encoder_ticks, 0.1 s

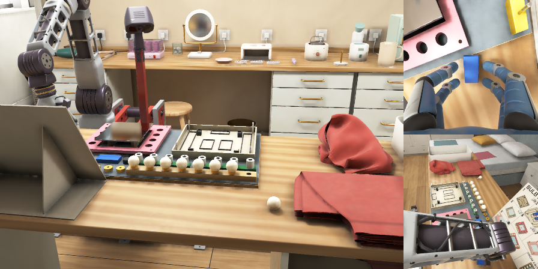R joints -4 6 119 13 55 16, 735 72 850, 1 18 -98, 94 -32 -5, 45, tips 18 -30 147, 18 31 147, -18 31 147, -18 -30 147. Torso joints 180. Base. Camera 1787 699 1314, -92 -15 -37, -16 99 -2
2005,2115,3398,2191,2675,2227,45,18,-30,147,18,31,147,-18,31,147,-18,-30,147,180,0,0,2048

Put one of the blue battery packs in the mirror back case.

2005,2125,3411,2195,2652,2221,45,18,-30,147,18,30,147,-18,30,147,-18,-30,147,180,0,0,2048
